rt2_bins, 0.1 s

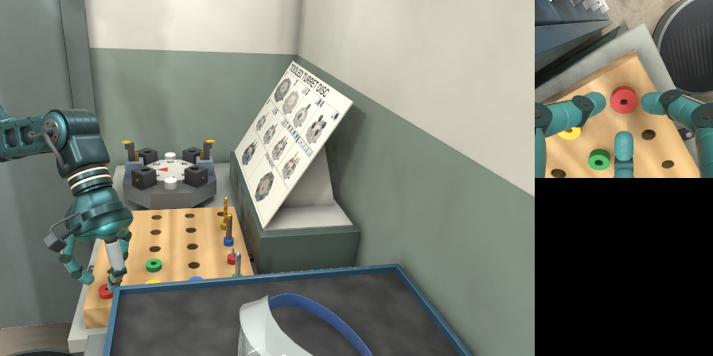R 398 -199 932, 0 1 -100, -67 75 1, 38, tips 0 -27 152, 23 13 152, -24 14 152. Base. Camera 636 -767 1387, 3 91 -42, 100 0 6

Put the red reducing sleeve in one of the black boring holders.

0 127 127 123 128 128 128 190 128 128 128 128 128 128 128 128 128 128 128 128
